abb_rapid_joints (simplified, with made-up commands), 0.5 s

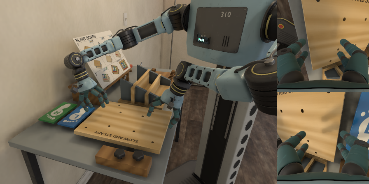R joints 57 45 -65 64 -90 91 -115, 496 -288 96, -25 31 -92, 58 -71 -40, 81, tips 18 -48 131, 19 49 131, -19 48 131, -19 -48 131. L joints 71 19 -109 122 -140 68 64, 304 -53 95, 24 -30 -92, 59 -71 39, 81, tips 19 49 131, 19 -48 131, -19 -48 131, -19 48 131. Torso joints 737. Base. Camera 714 429 499, -48 -77 -42, -85 53 0
T_ROB_R: MoveAbsJ [56.8,44.6,-64.6,63.9,-89.7,90.5,-115.2], v10, fine, tool0;
T_ROB_R: g_MoveTo 80.6;
T_ROB_R: Set_thumb [18.4,-48.3,130.8];
T_ROB_R: Set_index [18.6,48.5,131.0];
T_ROB_R: Set_middle [-18.6,48.1,131.3];
T_ROB_R: Set_ring [-18.6,-48.1,130.9];
T_ROB_L: MoveAbsJ [70.8,19.5,-109.3,122.4,-140.5,68.3,64.3], v10, fine, tool0;
T_ROB_L: g_MoveTo 80.9;
T_ROB_L: Set_thumb [18.6,48.8,131.4];
T_ROB_L: Set_index [18.6,-48.3,130.9];
T_ROB_L: Set_middle [-18.6,-48.3,130.9];
T_ROB_L: Set_ring [-18.6,48.3,130.9];
Set_torso [737.4];
Set_base [0.0,0.0,0.0];

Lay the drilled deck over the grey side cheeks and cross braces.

T_ROB_R: MoveAbsJ [56.3,44.3,-64.8,63.2,-90.1,89.5,-115.7], v20, fine, tool0;
T_ROB_R: g_MoveTo 81.1;
T_ROB_R: Set_thumb [18.4,-48.7,130.4];
T_ROB_R: Set_index [18.6,48.7,130.8];
T_ROB_R: Set_middle [-18.6,48.6,130.6];
T_ROB_R: Set_ring [-18.6,-48.4,130.7];
T_ROB_L: MoveAbsJ [70.1,19.4,-110.0,121.7,-141.6,67.6,64.4], v20, fine, tool0;
T_ROB_L: g_MoveTo 81.5;
T_ROB_L: Set_thumb [18.6,49.0,131.4];
T_ROB_L: Set_index [18.6,-49.0,131.1];
T_ROB_L: Set_middle [-18.6,-49.0,131.1];
T_ROB_L: Set_ring [-18.6,49.0,131.1];
